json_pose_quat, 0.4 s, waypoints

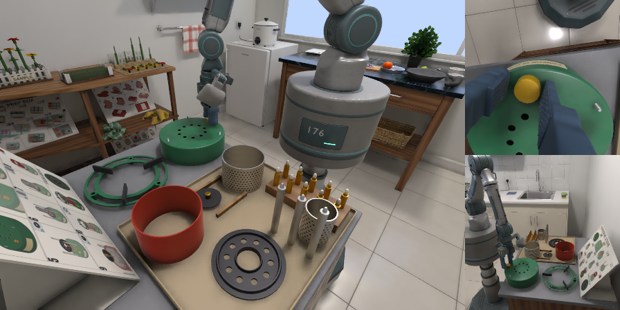R 264 -362 87, 0 0 -100, 67 74 0, 40. Base. Camera 917 19 454, -75 -35 -56, -43 90 2
{"arm": {"position": [0.264, -0.362, 0.087], "rotation": [0.001, -0.358, -0.934, 0.002], "gripper": 0.040}, "base": [0.000, 0.000, 0.000]}

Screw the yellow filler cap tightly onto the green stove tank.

{"arm": {"position": [0.250, -0.359, 0.087], "rotation": [0.002, 0.077, -0.997, -0.001]}, "base": [0.000, 0.001, 0.000]}
